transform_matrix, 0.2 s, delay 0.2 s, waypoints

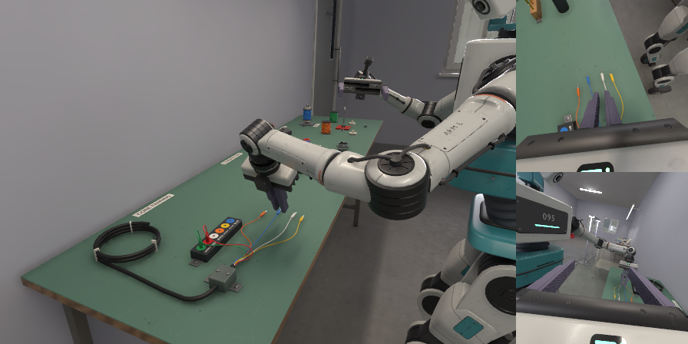R 412 -84 324, -34 94 -7, 94 34 7, 128. L 490 306 69, 7 -50 -86, -100 -4 -6, 13. Base. Camera 97 982 467, 53 -77 -36, -83 -56 -2
right matrix: -0.088 0.937 -0.337 0.412 0.042 0.341 0.939 -0.084 0.995 0.069 -0.069 0.324; gripper: 0.128
left matrix: 0.001 -0.998 0.069 0.490 -0.865 -0.035 -0.501 0.306 0.502 -0.059 -0.863 0.069; gripper: 0.013
base: 0.000 0.000 0.000

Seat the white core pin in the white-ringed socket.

left matrix: 0.072 -0.994 0.082 0.484 -0.716 -0.109 -0.689 0.289 0.694 -0.009 -0.720 0.050
base: -0.001 0.000 0.000
